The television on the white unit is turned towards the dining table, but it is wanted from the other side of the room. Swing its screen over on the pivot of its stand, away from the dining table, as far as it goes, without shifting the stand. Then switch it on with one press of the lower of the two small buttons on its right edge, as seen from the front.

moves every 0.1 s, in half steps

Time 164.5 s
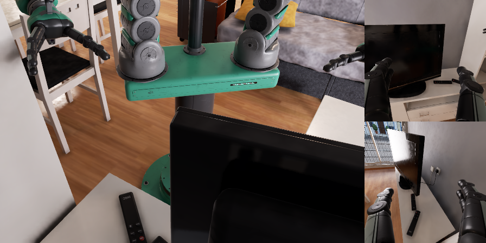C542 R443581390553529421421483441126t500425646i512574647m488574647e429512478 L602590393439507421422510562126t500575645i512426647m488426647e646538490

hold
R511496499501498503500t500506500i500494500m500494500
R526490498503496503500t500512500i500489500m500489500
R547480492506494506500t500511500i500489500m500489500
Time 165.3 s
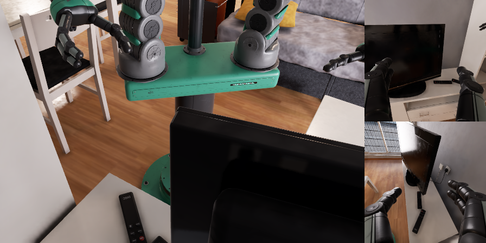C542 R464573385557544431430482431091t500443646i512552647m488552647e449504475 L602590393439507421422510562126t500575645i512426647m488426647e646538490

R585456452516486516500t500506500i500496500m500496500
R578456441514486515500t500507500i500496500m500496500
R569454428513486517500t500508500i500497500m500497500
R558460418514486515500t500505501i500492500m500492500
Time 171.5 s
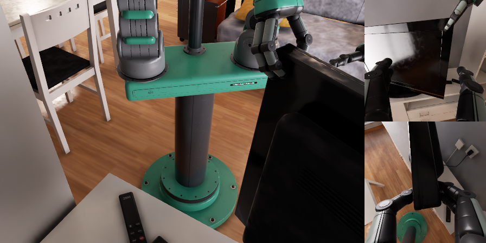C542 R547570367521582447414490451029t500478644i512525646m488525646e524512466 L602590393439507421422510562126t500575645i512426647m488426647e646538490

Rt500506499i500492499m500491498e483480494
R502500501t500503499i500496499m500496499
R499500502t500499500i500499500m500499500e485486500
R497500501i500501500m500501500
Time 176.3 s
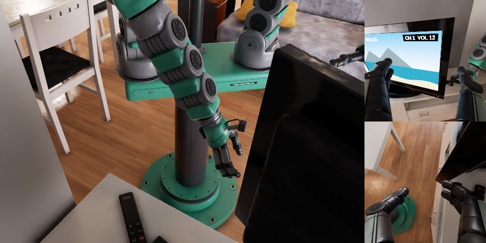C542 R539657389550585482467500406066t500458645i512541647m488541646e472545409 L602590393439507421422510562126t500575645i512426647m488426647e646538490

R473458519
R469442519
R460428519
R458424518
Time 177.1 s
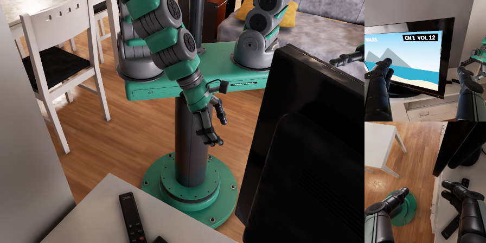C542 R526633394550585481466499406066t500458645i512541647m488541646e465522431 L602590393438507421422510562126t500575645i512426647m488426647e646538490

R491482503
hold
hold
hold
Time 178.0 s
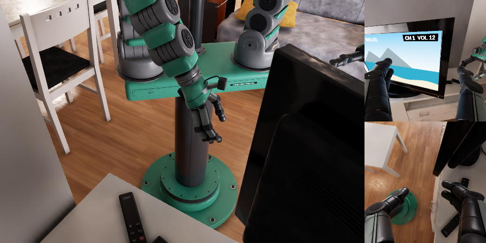C542 R525631394550585482467500406066t500458645i512541647m488541646e464521433 L602590393439507421422510562126t500575645i512426647m488426647e646538490

done
